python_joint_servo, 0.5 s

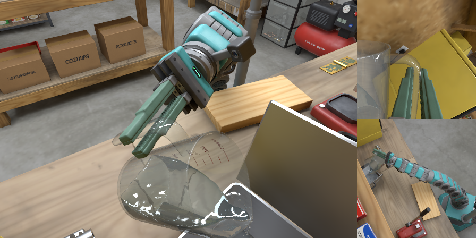R joints -32 9 10 6 125 -13 -21, 807 38 1167, 99 -17 0, -11 -65 76, 10. Torso joints 206. Camera 955 125 1362, -68 -20 -70, -27 96 -1
arm.servo_j([-0.567, 0.161, 0.167, 0.107, 2.185, -0.230, -0.375])
arm.gripper.move(0.010)
torso.move(0.206)

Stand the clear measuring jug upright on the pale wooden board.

arm.servo_j([-0.593, 0.130, 0.215, 0.137, 2.077, -0.211, -0.027])
arm.gripper.move(0.000)
